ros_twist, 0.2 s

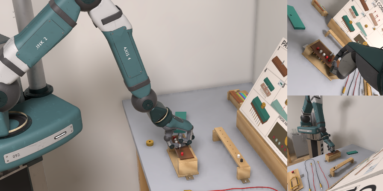R 270 458 70, 0 0 -100, 44 90 0, 0, tips 18 36 106, 19 55 107, 6 45 63. Base. Camera 1064 -379 837, -67 59 -44, 68 73 -6

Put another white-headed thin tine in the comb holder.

twist: {linear: {x: 0.000, y: 0.001, z: -0.040}, angular: {x: 0.00, y: 0.00, z: 0.00}}
gripper: {position: 0.000}
thumb: {thumb_x: 0.000, thumb_y: 0.000, thumb_z: 0.000}
index: {index_x: 0.000, index_y: 0.000, index_z: 0.000}
middle: {middle_x: 0.000, middle_y: 0.000, middle_z: 0.000}
cmd_vel: {linear: {x: 0.000, y: 0.000}, angular: {z: 0.00}}
